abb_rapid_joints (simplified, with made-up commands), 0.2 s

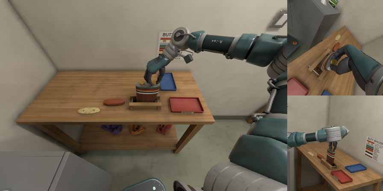R joints 121 59 -125 94 -41 63 112, 519 -199 1000, 2 0 -100, 6 100 0, 16, tips 18 32 124, 24 62 125, 5 65 125, -10 42 57, -22 41 52. Torso joints 648. Base. Head -18 48. Camera 136 -18 1368, 63 -21 -75, -30 -95 1
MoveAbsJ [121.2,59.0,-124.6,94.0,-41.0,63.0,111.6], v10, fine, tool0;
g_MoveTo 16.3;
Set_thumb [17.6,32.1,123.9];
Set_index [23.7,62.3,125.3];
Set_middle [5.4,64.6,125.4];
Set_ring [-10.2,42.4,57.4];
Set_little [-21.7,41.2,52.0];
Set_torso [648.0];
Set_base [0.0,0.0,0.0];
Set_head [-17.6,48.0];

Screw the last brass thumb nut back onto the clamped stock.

MoveAbsJ [123.7,64.4,-125.1,102.1,-52.8,52.3,135.4], v200, fine, tool0;
g_MoveTo 1.3;
Set_thumb [17.2,42.1,121.0];
Set_index [22.4,54.7,123.0];
Set_middle [5.3,54.1,121.4];
Set_ring [-10.2,43.3,56.2];
Set_little [-21.5,41.7,51.3];
Set_base [0.2,0.1,0.0];
Set_head [-17.5,48.0];
